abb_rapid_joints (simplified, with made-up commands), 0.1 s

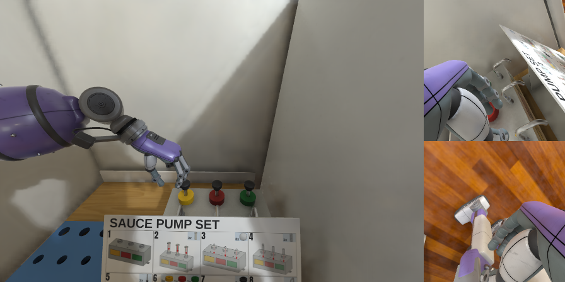R joints -15 23 -26 53 -29 23 -130, -28 -214 472, 75 43 -50, -60 12 -79, 30, tips 15 25 124, 21 69 125, 4 69 126, -12 70 122. L joints 137 69 -99 113 122 -63 -36, 437 181 1067, 1 -3 -100, -23 97 -3, 29, tips 15 -25 124, 24 -68 126, 6 -69 125, -10 -40 66. Torso joints 417. Base. Camera 181 18 1328, 88 17 -45, 20 -98 0
T_ROB_R: MoveAbsJ [-15.4,23.5,-25.8,53.4,-29.1,22.6,-130.3], v10, fine, tool0;
T_ROB_R: g_MoveTo 29.5;
T_ROB_R: Set_thumb [14.8,24.8,124.3];
T_ROB_R: Set_index [21.0,69.2,125.1];
T_ROB_R: Set_middle [4.0,69.4,125.8];
T_ROB_R: Set_ring [-12.5,70.0,121.7];
T_ROB_L: MoveAbsJ [136.9,68.6,-98.5,113.1,122.2,-63.5,-36.3], v10, fine, tool0;
T_ROB_L: g_MoveTo 28.7;
T_ROB_L: Set_thumb [15.0,-24.9,124.2];
T_ROB_L: Set_index [23.7,-68.4,125.6];
T_ROB_L: Set_middle [6.0,-68.8,125.1];
T_ROB_L: Set_ring [-9.8,-40.4,66.0];
Set_torso [416.6];
Set_base [0.0,0.0,0.0];

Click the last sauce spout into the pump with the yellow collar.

T_ROB_R: MoveAbsJ [-15.4,23.5,-25.9,53.4,-29.1,22.6,-130.2], v10, fine, tool0;
T_ROB_R: g_MoveTo 29.6;
T_ROB_R: Set_thumb [14.6,24.5,124.3];
T_ROB_R: Set_index [21.0,69.1,124.8];
T_ROB_R: Set_ring [-12.5,70.3,121.8];
T_ROB_L: MoveAbsJ [138.8,70.8,-96.6,114.2,123.8,-67.0,-35.4], v200, fine, tool0;
T_ROB_L: g_MoveTo 29.1;
T_ROB_L: Set_thumb [15.1,-25.4,124.7];
T_ROB_L: Set_index [23.7,-68.3,125.6];
T_ROB_L: Set_middle [6.2,-68.7,125.8];
T_ROB_L: Set_ring [-9.8,-40.4,66.2];
Set_base [0.2,0.2,0.0];
